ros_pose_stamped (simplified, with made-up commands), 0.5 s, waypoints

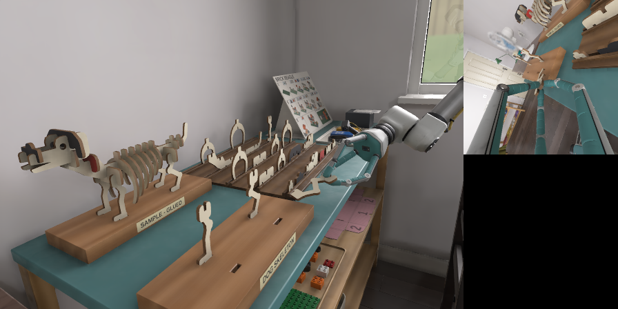R 291 -212 75, 76 58 -28, -22 -17 -96, 7, tips 0 -8 200, 10 5 199, -9 5 200. Base. Camera 471 459 342, 6 -95 -29, -100 -4 -5
pose: {position: {x: 0.2911, y: -0.2123, z: 0.0750}, orientation: {x: -0.718, y: 0.353, z: -0.266, w: 0.537}}
gripper: {position: 0.0074}
thumb: {thumb_x: 0.0000, thumb_y: -0.0082, thumb_z: 0.1999}
index: {index_x: 0.0102, index_y: 0.0049, index_z: 0.1992}
middle: {middle_x: -0.0094, middle_y: 0.0054, middle_z: 0.1997}
base: {forward: 0.0000, left: 0.0000, turn_left: 0.000}

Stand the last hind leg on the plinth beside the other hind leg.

pose: {position: {x: 0.2794, y: -0.2208, z: 0.0830}, orientation: {x: -0.717, y: 0.349, z: -0.265, w: 0.542}}
gripper: {position: 0.0094}
thumb: {thumb_x: 0.0000, thumb_y: 0.0105, thumb_z: 0.1925}
index: {index_x: 0.0081, index_y: -0.0086, index_z: 0.1960}
middle: {middle_x: -0.0069, middle_y: -0.0088, middle_z: 0.1963}
base: {forward: -0.0002, left: 0.0002, turn_left: 0.000}
